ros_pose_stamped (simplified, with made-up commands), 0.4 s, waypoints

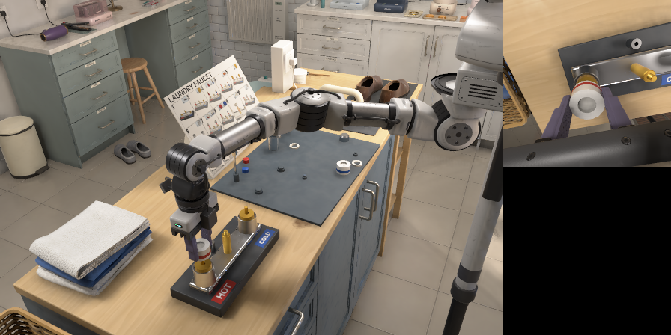R 633 535 146, 0 -1 -100, 6 -100 1, 42. Base. Camera 106 1108 838, 46 -70 -54, -85 -52 -5
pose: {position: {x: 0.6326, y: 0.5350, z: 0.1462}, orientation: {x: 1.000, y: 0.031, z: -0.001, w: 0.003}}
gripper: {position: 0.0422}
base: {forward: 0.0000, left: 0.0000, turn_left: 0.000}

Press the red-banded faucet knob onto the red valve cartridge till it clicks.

pose: {position: {x: 0.6325, y: 0.5350, z: 0.1415}, orientation: {x: 1.000, y: 0.031, z: -0.001, w: 0.003}}
gripper: {position: 0.0323}
base: {forward: -0.0001, left: 0.0000, turn_left: 0.000}
